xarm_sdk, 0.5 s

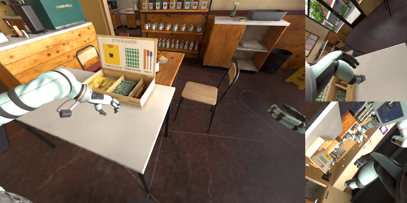R 498 -263 1069, 85 53 3, -52 83 19, 52, tips 12 8 105, 18 72 106, 4 72 105. L 398 315 988, 10 8 -99, -59 81 1, 33, tips 13 -18 105, 18 -63 105, 3 -63 105. Base. Head 17 36. Camera 151 34 1348, 68 24 -69, 29 -95 -4
right.set_servo_cartesian([497.7, -262.5, 1069.0, 82.6, 78.7, 114.8])
right.set_gripper_position(545)
right.move_thumb(12.3, 7.5, 104.7)
right.move_index(18.2, 71.8, 105.7)
right.move_middle(3.7, 71.8, 105.3)
left.set_servo_cartesian([398.2, 314.9, 988.0, 179.7, 7.2, -143.9])
left.set_gripper_position(345)
left.move_thumb(12.8, -18.0, 104.6)
left.move_index(18.0, -63.4, 105.1)
left.move_middle(3.2, -63.2, 104.9)
base.move(0.0, 0.0, 0.0)
head.move(17.3, 35.5)

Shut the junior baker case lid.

right.set_servo_cartesian([500.2, -268.9, 1066.2, 82.5, 78.4, 114.7])
right.set_gripper_position(550)
right.move_thumb(12.4, 7.1, 105.0)
right.move_index(18.2, 72.0, 105.7)
right.move_middle(3.7, 72.0, 105.4)
left.set_servo_cartesian([400.3, 309.0, 988.8, 179.3, 7.2, -143.9])
left.move_thumb(12.8, -17.8, 104.6)
left.move_index(18.4, -63.7, 105.2)
left.move_middle(3.2, -63.3, 104.9)
base.move(69.8, -68.7, 13.1)
